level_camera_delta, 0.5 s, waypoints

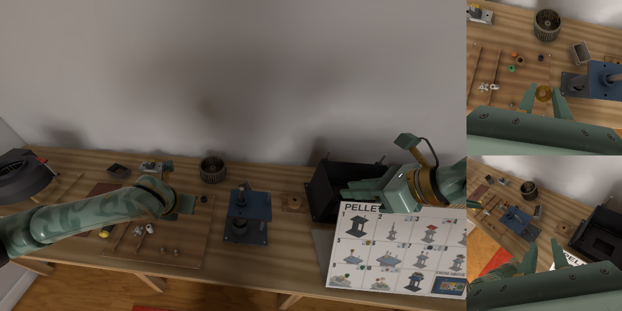R 283 350 261, -40 76 51, 79 0 62, 27. L -143 472 301, 10 86 50, 98 0 -20, 31. Base. Camera 698, 0 67 74, 100 0 0

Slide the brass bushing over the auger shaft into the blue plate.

R500500500 L670428533501546500495 B500500500
